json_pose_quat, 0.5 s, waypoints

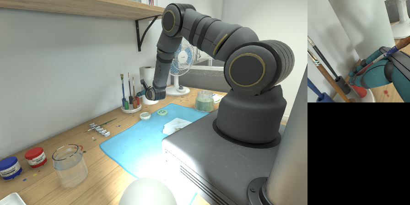R 648 -32 848, 83 43 -35, 43 -90 -7, 0, tips 12 33 105, 20 42 105, 6 46 105. Base. Camera -58 366 1128, 75 -54 -39, -60 -80 -6
{"arm": {"position": [0.648, -0.032, 0.848], "rotation": [0.154, -0.806, -0.165, -0.548], "gripper": 0.000, "thumb": [0.012, 0.033, 0.105], "index": [0.020, 0.042, 0.105], "middle": [0.006, 0.046, 0.105]}, "base": [0.000, 0.000, 0.000]}

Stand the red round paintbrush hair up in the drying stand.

{"arm": {"position": [0.638, -0.035, 0.858], "thumb": [0.013, 0.038, 0.103], "index": [0.020, 0.042, 0.106]}}
